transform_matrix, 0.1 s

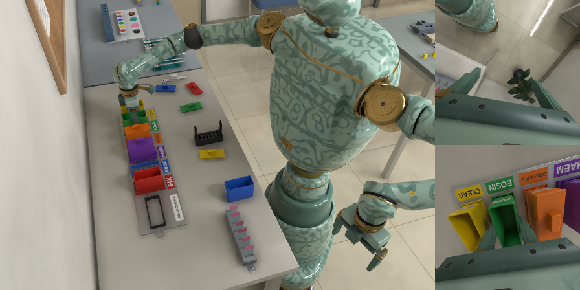R 513 -489 70, 1 0 -100, 26 97 1, 44. L 270 410 178, 1 -1 -100, 0 100 -1, 110. Base. Camera 822 631 1039, -37 -60 -71, -85 53 0
right matrix: -0.966 0.259 0.009 0.513 0.259 0.966 0.004 -0.489 -0.008 0.007 -1.000 0.070; gripper: 0.044
left matrix: -1.000 -0.004 0.006 0.270 -0.004 1.000 -0.006 0.410 -0.006 -0.006 -1.000 0.178; gripper: 0.110
base: 0.000 0.000 0.000

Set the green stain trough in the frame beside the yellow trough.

right matrix: -0.965 0.260 0.011 0.513 0.260 0.966 0.004 -0.489 -0.010 0.007 -1.000 0.065; gripper: 0.040
